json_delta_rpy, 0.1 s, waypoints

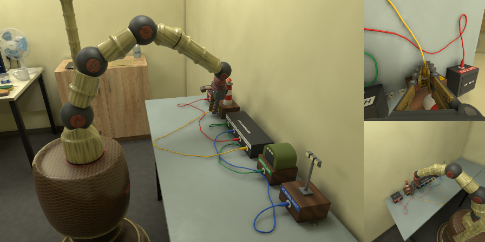R 571 437 840, -12 40 -91, -31 85 41, 10. Base. Camera 584 -881 1452, -13 88 -46, 99 14 -1

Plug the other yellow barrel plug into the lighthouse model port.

{"arm": {"position": {"x": 9.6, "y": 3.3, "z": 4.0}, "rotation": {"roll": 0.6, "pitch": -1.4, "yaw": -0.5}, "grip": 0.00}, "base": {"forward": -0.1, "left": 0.3, "turn_left": 0.0}}
